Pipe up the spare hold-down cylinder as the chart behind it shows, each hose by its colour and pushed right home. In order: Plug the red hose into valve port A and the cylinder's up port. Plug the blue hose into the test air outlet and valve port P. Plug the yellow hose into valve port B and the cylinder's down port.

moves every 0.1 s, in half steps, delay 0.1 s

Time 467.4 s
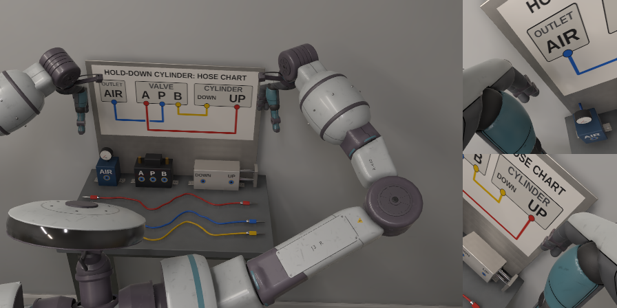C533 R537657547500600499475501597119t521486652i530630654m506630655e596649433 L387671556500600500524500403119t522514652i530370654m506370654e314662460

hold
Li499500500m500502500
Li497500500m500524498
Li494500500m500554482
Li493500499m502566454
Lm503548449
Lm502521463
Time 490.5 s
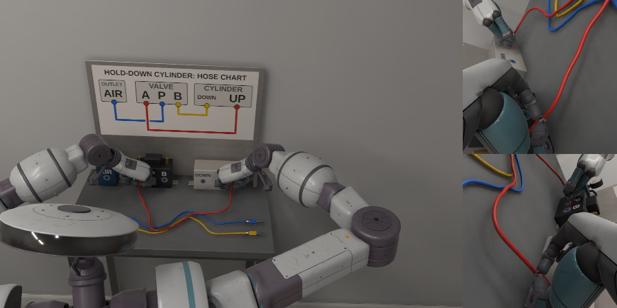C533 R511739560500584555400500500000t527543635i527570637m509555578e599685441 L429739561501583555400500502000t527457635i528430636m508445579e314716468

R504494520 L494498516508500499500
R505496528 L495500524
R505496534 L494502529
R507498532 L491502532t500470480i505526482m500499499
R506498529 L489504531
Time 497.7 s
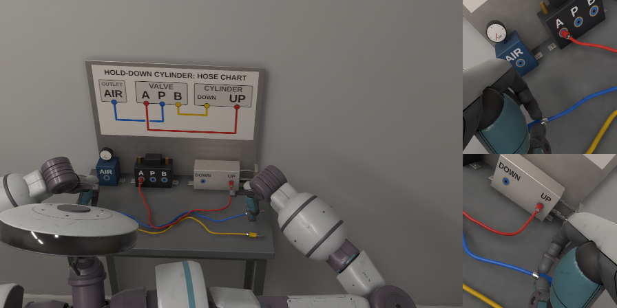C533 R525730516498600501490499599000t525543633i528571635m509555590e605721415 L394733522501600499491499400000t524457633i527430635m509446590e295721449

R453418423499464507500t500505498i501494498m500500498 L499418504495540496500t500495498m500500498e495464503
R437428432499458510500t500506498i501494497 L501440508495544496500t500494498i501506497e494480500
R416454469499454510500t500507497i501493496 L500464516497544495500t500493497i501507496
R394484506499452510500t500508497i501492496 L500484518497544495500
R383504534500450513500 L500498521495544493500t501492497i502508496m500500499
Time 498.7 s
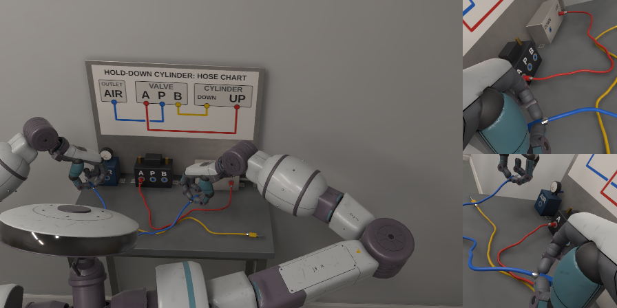C533 R474718516482598494420489559000t524544633i527570636m509555587e597676441 L395721531504599489421497439000t525456633i527430636m509446587e300721455

R401534562502460513500 L501526533495540496500
R418538564502464513500t501511495i502488493m500500499e431460599 L502528534495538496500t501489494i502512493
R430540566502466513500e429484597 L504532535497536497500
R431544570502466510500t502512494i503487492m500500499e428512602 L504536541497536497500t501487494i502513492m500500499
R433548574502468510500e426532600 L502542544497536497500
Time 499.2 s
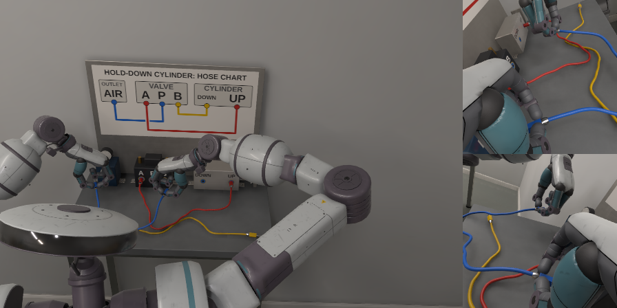C533 R452727534477597488406481527000t524544633i527570636m509555586e577666469 L396729540503599484404498472000t525456633i527430636m509446586e311725464

R435550576502468510500t502513494i503486492m500500499e422540596 L502542547497534497500
R440546570502468510500 L502542544498532499500t502486493i503514491m500500499
R455540559501472508500t502515493i502485491m500500499e434560573 L502532541498526499500
R474530546500480506500e455566551 L501524533498520499500t502485493i503515491
R489518525502490504500t502515492i503484490m500500499 L501512517
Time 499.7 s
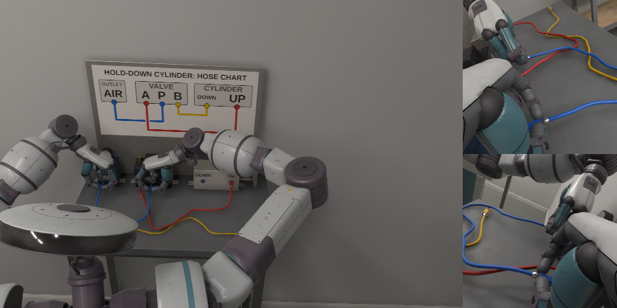C533 R438739551475595481403474501000t524544633i527570636m509555585e559680491 L396739551501598481400501499000t525456633i528430635m509446585e323725473

R498506506502498501500 L502504504502502501500t502484492i503516490m500500499
Rt502516492i504483489 L500496497
Lt502483491i504517489
R500500500t502517491i504482488m500500499
hold
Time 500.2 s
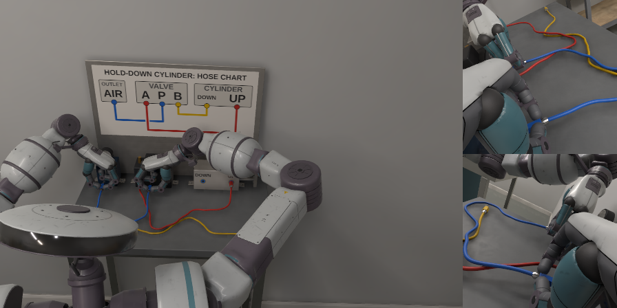C533 R438739552474595482403474500000t524544633i527570636m509555584e558681491 L396740552500598482400500500000t525456633i527430636m509446584e324725473

R500500503t502518490i504481487 L500502503t502482490i504519488m500499499
R502500501
Rt503519490i504480487m500500499 Lt502481489i504520487
L500500500
Rt503520489i504479485 Lt503480489i504520486m500500499
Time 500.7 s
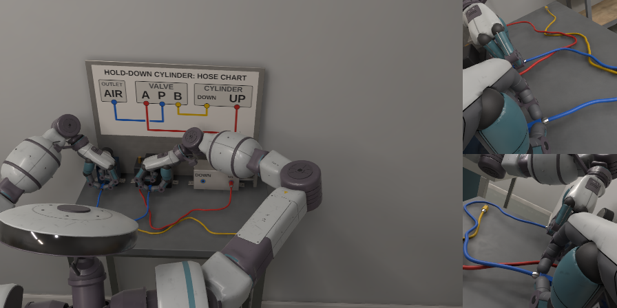C533 R438739552474595482403474500000t524544633i527570636m509555582e558681491 L396740552500598482400500500000t525456633i528430636m509445583e324725473

hold
Lt503479488i504521485
Rt503521488i505478484m500501499
Lt503478487i505522484m500500499
Rt503522488i505477484
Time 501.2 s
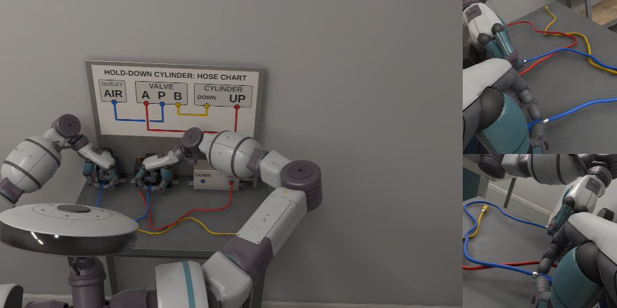C533 R438739552474595482403474500000t524544633i527570636m509555581e558681491 L396740552500598482400500500000t525456633i527430636m509445582e324725473

hold
Rt504523487i506476483m500500499 Lt503476486i505523483m500500499
R499502504496500499500 L500500506497502500500
R496502510492498501500t504524486i506476481 L504502511493502499500i505524482
R497504516492498501500 L506502518493502499500
